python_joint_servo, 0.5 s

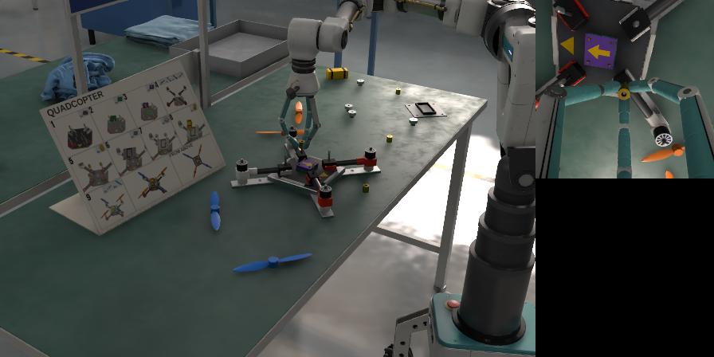R joints 99 37 -97 116 91 -84 125, 539 -87 74, 0 0 -100, 69 -72 0, 11, tips 0 -13 199, 10 5 199, -10 5 199. Torso joints 295. Base. Camera 424 1435 817, 12 -87 -49, -99 -13 0
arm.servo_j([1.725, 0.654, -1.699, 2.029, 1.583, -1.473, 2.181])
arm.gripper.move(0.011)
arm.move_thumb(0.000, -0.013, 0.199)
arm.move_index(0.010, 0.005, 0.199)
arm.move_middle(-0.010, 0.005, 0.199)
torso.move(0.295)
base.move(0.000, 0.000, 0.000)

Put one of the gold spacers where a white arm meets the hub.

arm.servo_j([1.696, 0.653, -1.715, 2.027, 1.547, -1.454, 2.184])
arm.gripper.move(0.000)
arm.move_thumb(0.000, -0.004, 0.197)
arm.move_index(0.002, -0.001, 0.195)
arm.move_middle(-0.001, -0.002, 0.195)
